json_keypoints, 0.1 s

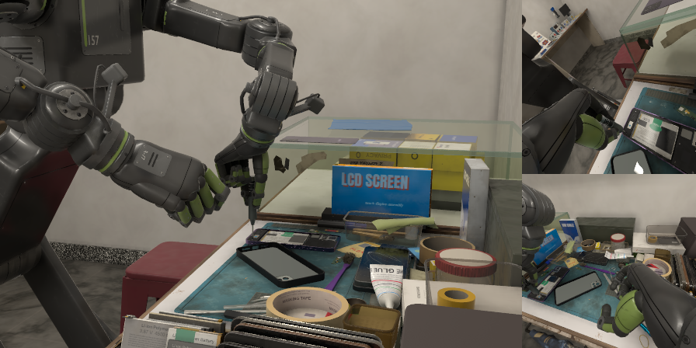R 370 -243 136, 0 65 -76, 100 0 0, 16, tips 17 25 107, 17 69 108, 6 44 74, -10 40 66, -21 39 59. L 367 5 87, 3 7 -100, 80 -60 -2, 2, tips 17 -34 124, 16 -56 126, 6 -45 62, -10 -44 56, -20 -38 54. Base. Camera 690 -953 349, -29 93 -21, 95 30 -1
{"right": {"points": [369.6, -320.6, 227.2, 352.0, -243.2, 135.5, 388.0, -243.3, 135.6], "thumb": [17.2, 25.3, 106.5], "index": [17.2, 68.7, 107.6], "middle": [6.4, 43.8, 74.0], "ring": [-9.6, 40.0, 66.1], "little": [-21.1, 39.1, 59.4]}, "left": {"points": [363.6, -2.8, 206.2, 375.6, -1.3, 86.3, 358.3, 11.6, 86.7], "thumb": [17.3, -34.0, 124.0], "index": [16.1, -55.7, 125.7], "middle": [6.5, -45.3, 62.0], "ring": [-10.0, -43.7, 55.6], "little": [-20.4, -38.3, 54.3]}, "base": [0.0, 0.0, 0.000]}

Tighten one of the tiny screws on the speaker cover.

{"right": {"points": [369.8, -320.7, 226.9, 352.0, -243.2, 135.2, 388.2, -243.3, 135.3], "thumb": [17.4, 24.7, 106.6], "index": [17.4, 69.2, 107.7], "middle": [6.4, 43.7, 73.3], "little": [-21.4, 39.5, 59.0]}, "left": {"points": [362.0, -1.7, 204.3, 373.4, -1.5, 84.4, 359.5, 12.9, 84.8], "thumb": [18.1, -52.1, 118.0], "index": [20.1, -36.5, 117.5], "middle": [6.5, -45.3, 61.9], "ring": [-10.2, -43.8, 55.2], "little": [-19.8, -38.3, 54.5]}}
